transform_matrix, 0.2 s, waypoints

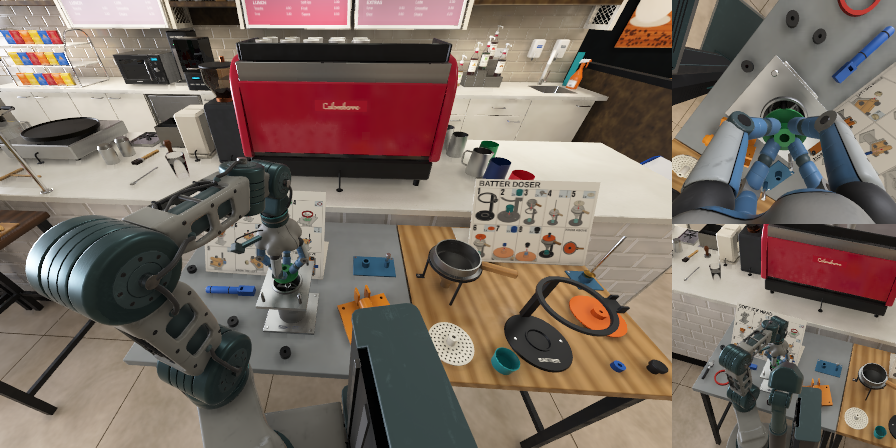R 1 -383 207, 0 0 -100, -19 -98 0, 20, tips 0 -19 157, 20 0 157, 0 20 157, -20 0 156. Base. Head -98 39. Camera -71 78 723, -10 -77 -64, -99 13 0
matrix: 0.982 -0.191 0.001 0.001 -0.191 -0.982 0.000 -0.383 0.001 0.000 -1.000 0.207; gripper: 0.020; thumb: 0.000 -0.019 0.157; index: 0.020 0.000 0.157; middle: 0.000 0.020 0.157; ring: -0.020 0.000 0.156
base: 0.000 0.000 0.000
head: -1.704 0.689

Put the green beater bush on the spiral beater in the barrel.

matrix: 0.982 -0.191 0.000 0.002 -0.191 -0.982 -0.008 -0.384 0.001 0.008 -1.000 0.199; gripper: 0.006; thumb: 0.001 -0.007 0.151; index: 0.001 0.001 0.146; middle: 0.004 -0.001 0.146; ring: -0.007 0.001 0.151
